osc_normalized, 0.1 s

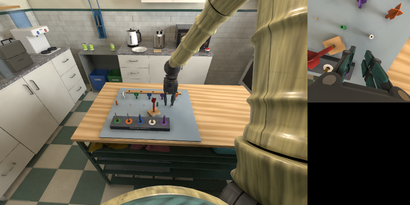R 659 -359 111, -1 0 -100, -42 -91 0, 28. Base. Head -23 41. Camera 128 -33 635, 70 -29 -66, -38 -92 0

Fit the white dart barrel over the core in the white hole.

[0.085, -0.080, -0.044, 0.003, -0.002, -0.014, 0.49, 0.000, 0.000, 0.000, 0.000, 0.000]
